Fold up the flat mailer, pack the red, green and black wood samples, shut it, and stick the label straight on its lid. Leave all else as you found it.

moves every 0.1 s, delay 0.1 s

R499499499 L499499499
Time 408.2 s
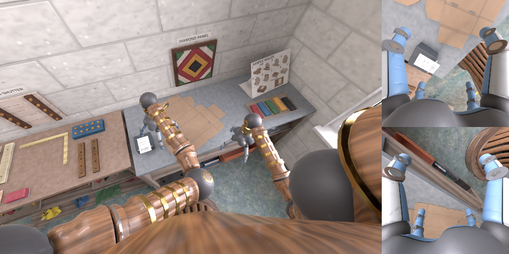C559 R575730351500600500403500477195t500390679i609500679m500609679r391500679e603665250 L452706362500600500597500523196t500610679i610500679m500390679r390500679e506641273

B500498500
B499493502
B497485504
B496477505
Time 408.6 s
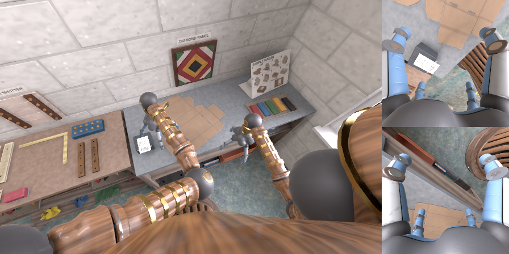C559 R576730351500600500403500477195t500390679i609500679m500609679r391500679e604665250 L452706362500600500597500523196t500610679i610500679m500390679r390500679e507641273

B495470506
B494465508
B492459509
B492454510
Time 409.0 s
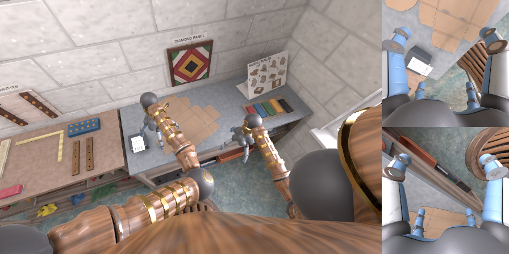C559 R576730351500600500403500478195t500390679i609500679m500609679r391500679e602665250 L452706362500600500597500523196t500610679i610500679m500390679r390500679e504641273

B492451511
B491449512
L499500499 B491446512
B491445513
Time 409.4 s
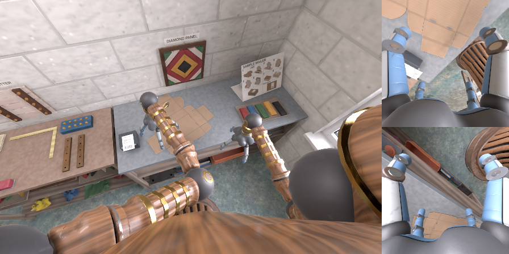C559 R576730351500600500403500478195t500390679i609500679m500609679r391500679e601665250 L452706362500600500597500523196t500610679i610500679m500390679r390500679e503641273

B491446513
B491447512
B491449511
B491452511
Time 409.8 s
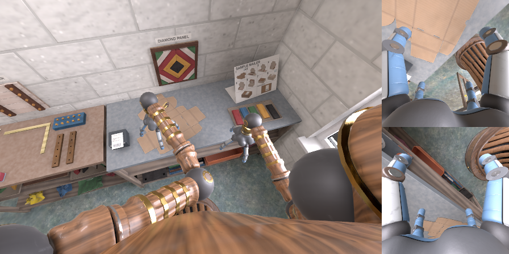C559 R575730351500600500403500478195t500390679i609500679m500609679r391500679e600665250 L452706362500600500597500523196t500610679i610500679m500390679r390500679e503641273

B492456510
B493461508
B494467507
B496474506
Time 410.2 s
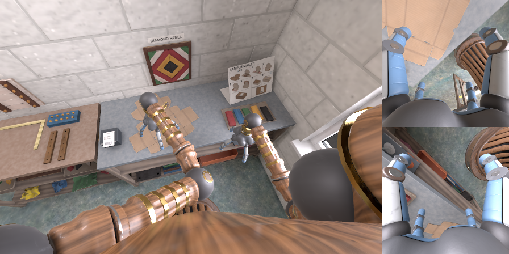C559 R575730351500600500403500478195t500390679i609500679m500609679r391500679e600665250 L451706362500600500597500523196t500610679i610500679m500390679r390500679e503642273

B497480505
B498487503
hold
hold
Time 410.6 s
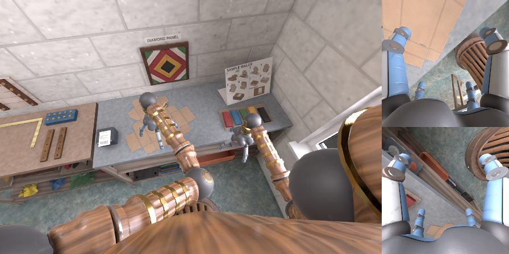C559 R574730351500600500403500477195t500390679i609500679m500609679r391500679e602665250 L451706362500600500597500523196t500610679i610500679m500390679r390500679e504642273

hold
hold
hold
hold
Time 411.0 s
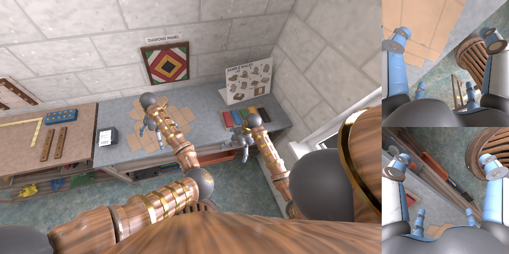C559 R576730351500600500403500477195t500390679i609500679m500609679r391500679e604665250 L452706362500600500597500523196t500610679i610500679m500390679r390500679e506642273

R493492505502497499500t500505500i495500500m500495500r505500500 L493498499500506500500t500495500i495500500m500505500r505500500
R484484512504494499500t500510500i490500500m500490500r510500500 L484496500500513501500t500489500i489500500m500511500r511500500
R474475519505490498500t500511500i489500500m500489500r511500500 L474495501500520501500t500489500i488500500m500512500r512500500
R469469524507488497500t500509500i489500500m500489500r511500500 L468494501500526501500t500491500i489500500m500511500r511500500
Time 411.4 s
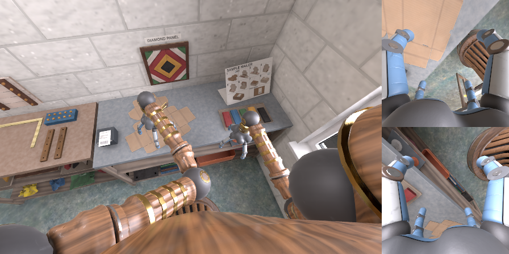C559 R571725355501600503404502471183t500398679i601500679m500601679r399500679e602665253 L447705363499600500600501509183t500601679i601500679m500399679r399500679e503643274

R467467527508487497500t500506500i490500500m500490500r510500500 L466494501500529501500t500494500i489500500m500511500r511500500
R468467527508487498500t500505500i496500500m500496500r504500500 L467493501501528501500t500495500i489500500m500511500r511500500
R472471523508488499500t500505500i497500500m500497500r503500500 L471493501501525501500t500494500i489500500m500511500r511500500
R477476519507490499500t500503501i488500501m500488501r512500501 L478495500500521501500t500493500i489500500m500511500r511500500
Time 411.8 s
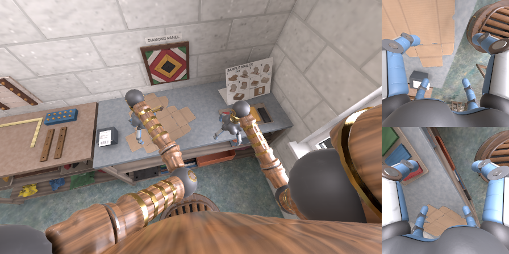C559 R558711367503599515412509454164t500407679i592500679m500592679r408500679e598667263 L434702364497600501594503467160t500592679i587500679m500413679r413500679e492650276

R487486510504494500500t500497500i499500500m500499500r501500500 L488497499500512501500t500492500i489500500m500511500r511500500
Rt500500499i500500499m500500499r500500499 Lt500492500i489500500m500511500r511500500
R500499499501500500500t500502499i505500499m500504499r496500499 L499499498t500491500i488500500m500512500r512500500
Lt500491500i488500500m500512500r512500500
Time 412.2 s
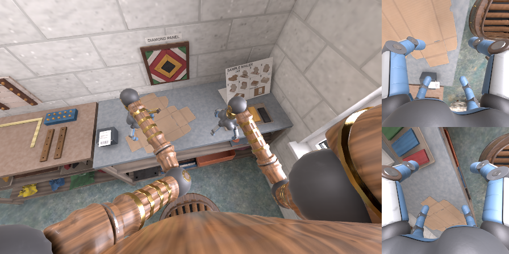C559 R553706371502598519416512448160t500408679i588500679m500588679r412500679e596668268 L429701364496600501588504452136t500582679i574500679m500426679r426500679e487653277

Ri501500500 Lt500491500i488500500m500512500r512500500
Rm500501500r499500500 Lt500491500i495500500m500505500r505500500
R498499498 L498500499t500489500i495500500m500505500r505500500
R498499498 L497500498t500488500
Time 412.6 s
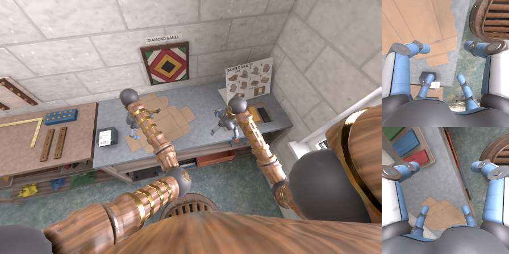C559 R553706371502598520416512448159t500410679i590500679m500589679r411500679e596668268 L429701364496600501588504453113t500570679i562500679m500438679r438500679e486653277

R498499498 Lt500495499i490500498m500510498r510500498
L499499498t500499500i499500500m500501500r501500500
Lt500498500
hold
hold
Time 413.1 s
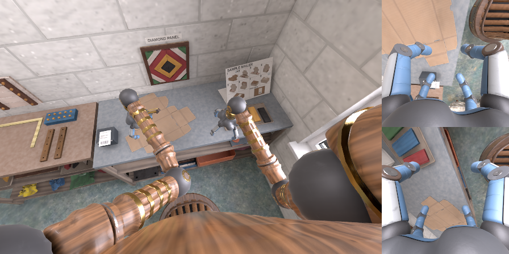C559 R552706371502598520416512448159t500410679i590500679m500589679r411500679e596668268 L429701364496600501588504453100t500561679i559500679m500441679r441500679e486653277

L499499499
L499498501501500499500
L498497503502501499500
L498495505502502500500
L497494506502502500500
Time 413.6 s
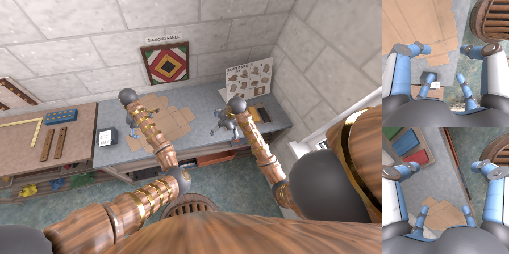C559 R552706371502598520416512448159t500410679i590500679m500589679r411500679e596668268 L428701365497600503588504452100t500560679i559500679m500441679r441500679e486653277

L497493508502502500500e495499506
L497492510503503500500e493500506
L496491511504503500500e493500506
L496489513504504500500e493500507
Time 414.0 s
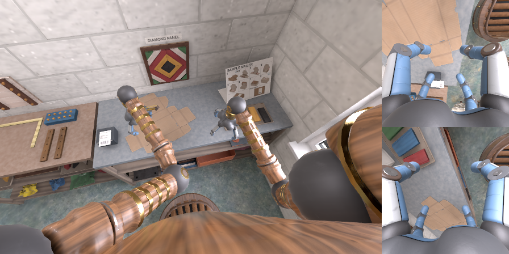C559 R552707371502598520416512448159t500410679i590500679m500589679r411500679e596668268 L427698369497600506586506449100t500560679i559500679m500441679r441500679e484653280

L495488514504504501500e491500508
L496487515505505501500e491500508
L495486516505505500500e490500508
L495485517506505500500e488500509
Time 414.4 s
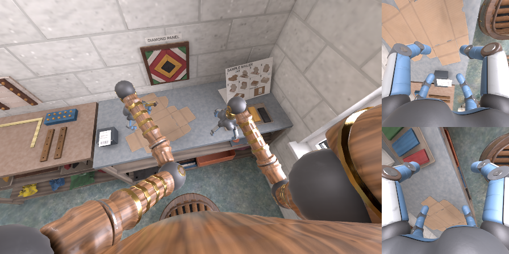C559 R552706371502598520416512448159t500410679i590500679m500589679r411500679e596668268 L426693376496599512582510444100t500560679i559500679m500441679r441500679e481653282

L494485517506506501500e488500508
L494484517506507501500e487500509
L495483518506507501500e485500509
L495483518506507501500e485501509
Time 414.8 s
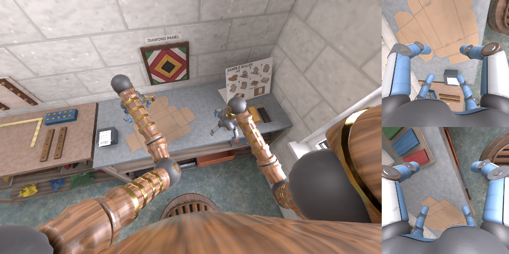C559 R552706371502598520416512448159t500410679i590500679m500589679r411500679e596668268 L424686384497598520577515438100t500560679i559500679m500441679r441500679e475653286

L495483518506508502500e484501509
L495483517506509502500e483501508
L495482516506509502500e482500508
L496483516506509502500e482500507
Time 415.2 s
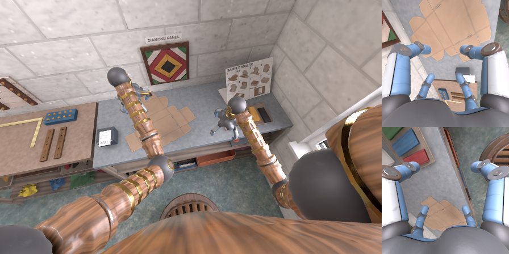C559 R553706371502598520416512448159t500410679i590500679m500589679r411500679e596668268 L422679393497596528568522430100t500560679i559500679m500441679r441500679e469653289

L496484515505509502500e481501507
L497485514505510502500e480501506
L497487513505510503500e480501505
L498488512504511503500e480501504
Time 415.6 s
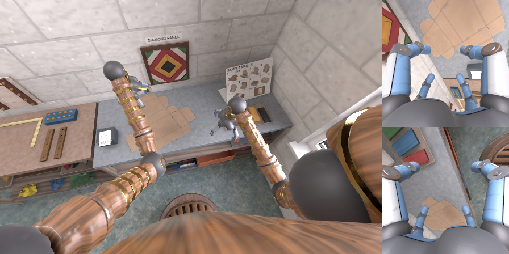C559 R553706371502598520416512448159t500410679i590500679m500589679r411500679e596668268 L421672401498594535557530423100t500560679i559500679m500441679r441500679e460654292

L499489510504511503500e479502504
L500491509504511503500e479502503
L501493507503512503500e479502502
L502496506503513502500e478501501
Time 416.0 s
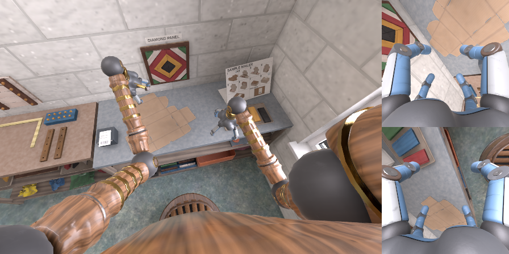C559 R553706371502598520416512448159t500410679i590500679m500589679r411500679e596668268 L421667407499592540541537417100t500560679i559500679m500441679r441500679e451655293

L504498506502514502500e478501500
L508500506502515502500e478501501
L511503506503517501500e479502500
L514506505502519501500e479502498
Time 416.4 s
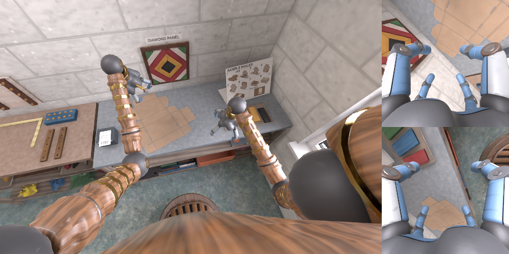C559 R553707371502598520416512448159t500410679i590500679m500589679r411500679e596668268 L424666410504591542521540411100t500560679i559500679m500441679r441500679e442656293

L516508502502520501500e479501498
L517511500502520500500e480501497
L517514497501520499500e480501496
L516514495501520499500e480501496
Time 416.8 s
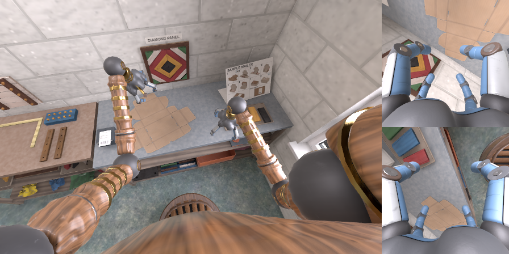C559 R553706371502598520416512448159t500410679i590500679m500589679r411500679e596668268 L430670412513590542497542410100t500560679i559500679m500441679r441500679e433657292

L515512494501520499500e480500497
L513510495502520500500e479498499
L509506497502521501500e479495502
L505503498503521502500e478493505
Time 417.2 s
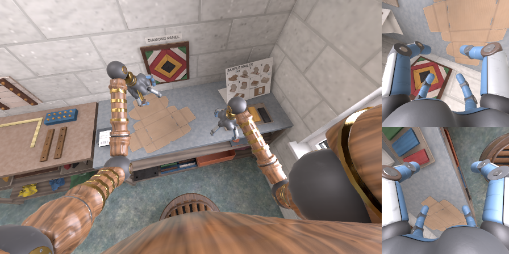C559 R553706371502598520416512448159t500410679i590500679m500589679r411500679e596668268 L439676410526589536466544417100t500560679i559500679m500441679r441500679e425657290

L501501498503521503500e476492506
L498502496503521504500e476491506
L495503494502520504500e476490505
L493506492501519504500e476490503
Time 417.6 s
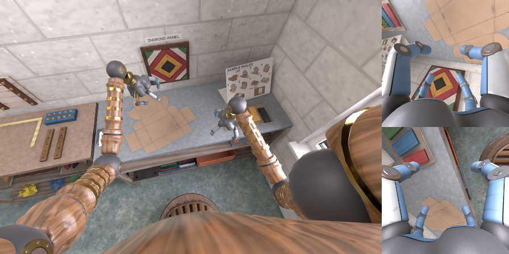C559 R553706371502598520416512448159t500410679i590500679m500589679r411500679e596668268 L440678409532590531439544434100t500560679i559500679m500441679r441500679e415654291

R500499498 L492508491501519504500e476490502
L490511489501518503500e476491501
L488512488500517503500e476491500
L487513486499516503500e477491499
